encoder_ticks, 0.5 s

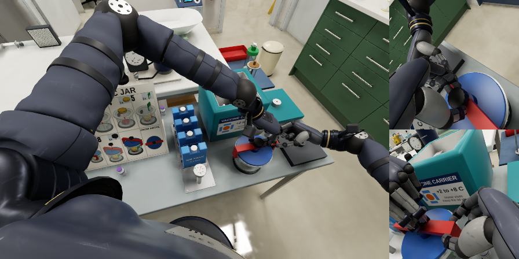R joints 53 42 -71 70 140 -59 -23, 522 -109 134, -56 68 -47, 77 64 0, 11, tips 16 28 124, 16 62 125, 7 45 62, -10 43 56, -22 42 51. L joints 99 20 -119 102 85 -27 14, 472 -49 158, -1 1 -100, -31 95 1, 27, tips 16 -26 124, 23 -68 125, 6 -68 125, -10 -42 56, -22 -42 50. Torso joints 729. Base. Camera 115 30 650, 52 24 -82, 42 -91 0
2655,2525,1239,2846,3643,1377,1789,11,16,28,124,16,62,125,7,45,62,-10,43,56,-22,42,51,3177,2278,699,3213,3012,1735,2204,27,16,-26,124,23,-68,125,6,-68,125,-10,-42,56,-22,-42,50,729,0,0,2048

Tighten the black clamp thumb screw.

2652,2523,1240,2841,3644,1375,1785,0,16,36,122,16,53,123,7,45,62,-10,43,56,-22,42,51,2971,2268,969,3019,3314,1403,1442,12,17,-55,114,22,-54,121,5,-54,119,-10,-43,56,-21,-42,50,731,0,0,2048
